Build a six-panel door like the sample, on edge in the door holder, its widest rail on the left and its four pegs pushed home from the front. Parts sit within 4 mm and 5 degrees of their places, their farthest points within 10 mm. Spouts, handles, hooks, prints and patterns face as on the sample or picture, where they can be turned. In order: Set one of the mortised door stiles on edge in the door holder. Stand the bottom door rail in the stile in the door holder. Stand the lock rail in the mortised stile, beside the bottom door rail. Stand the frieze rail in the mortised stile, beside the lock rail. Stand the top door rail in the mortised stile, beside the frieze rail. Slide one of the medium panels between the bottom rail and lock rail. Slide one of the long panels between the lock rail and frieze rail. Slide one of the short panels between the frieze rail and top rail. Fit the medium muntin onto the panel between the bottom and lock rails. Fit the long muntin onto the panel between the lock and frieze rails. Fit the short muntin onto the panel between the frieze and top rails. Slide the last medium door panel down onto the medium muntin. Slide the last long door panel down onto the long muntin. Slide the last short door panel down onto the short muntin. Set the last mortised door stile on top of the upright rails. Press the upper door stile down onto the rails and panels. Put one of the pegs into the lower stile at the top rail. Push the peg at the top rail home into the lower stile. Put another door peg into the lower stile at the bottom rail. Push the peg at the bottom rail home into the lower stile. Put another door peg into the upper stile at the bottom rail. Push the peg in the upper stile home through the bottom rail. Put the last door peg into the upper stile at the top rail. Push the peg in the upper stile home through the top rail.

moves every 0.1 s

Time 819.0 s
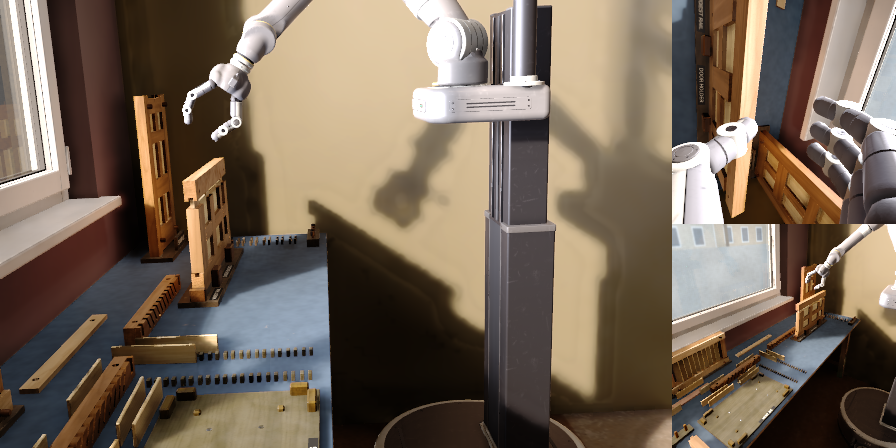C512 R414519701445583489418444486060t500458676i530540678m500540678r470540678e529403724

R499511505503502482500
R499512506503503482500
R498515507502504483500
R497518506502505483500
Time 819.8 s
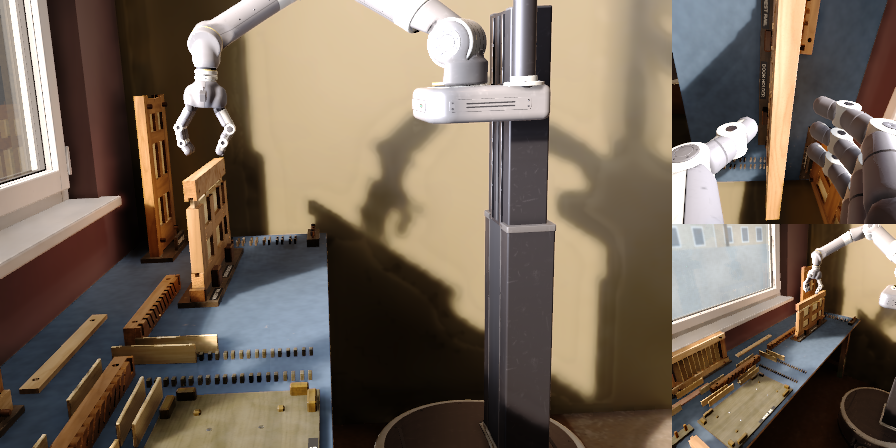C512 R412535706493600499400492495060t500458676i530540678m500540678r470540678e505423719

R497513501501503493500
R499507500501502496500
R500503500
hold
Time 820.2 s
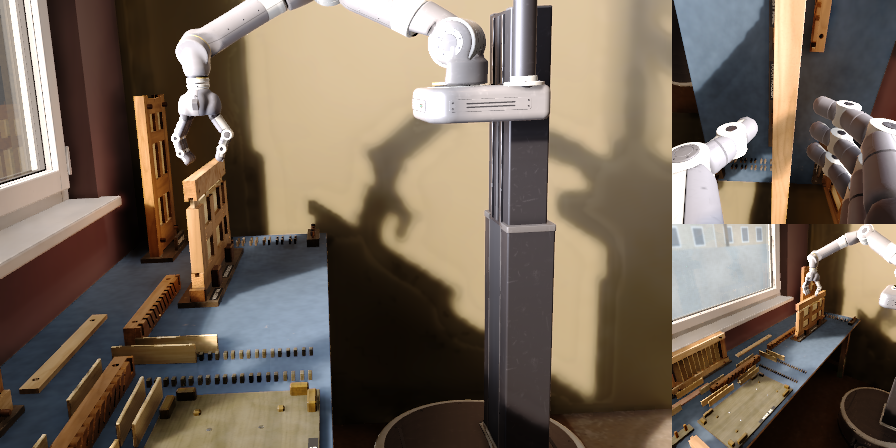C512 R411539706500600500400500498060t500458676i530540678m500540678r470540678e500429716

hold
R500501500
R500508500
R500516500e498509505
R500527500
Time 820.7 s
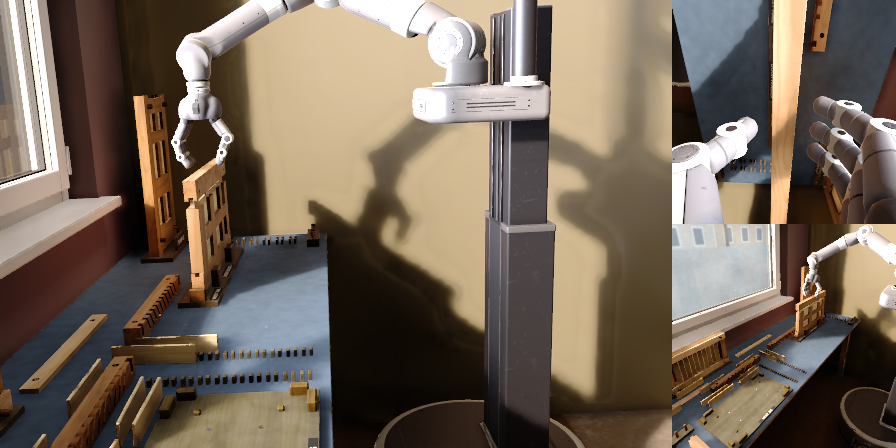C512 R411542706500600500400500498060t500458676i530540678m500540678r470540678e500431717

R500536501
R500541500
R500541500
R501540500
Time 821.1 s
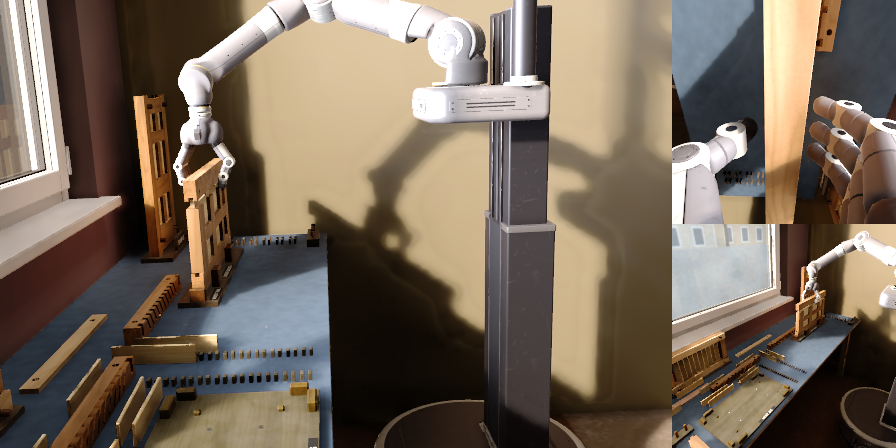C512 R411560706501600500400501498060t500458676i530540678m500540678r470540678e495441718

R501538500
R500531500
R500522500500500501500e497516504
R501515500
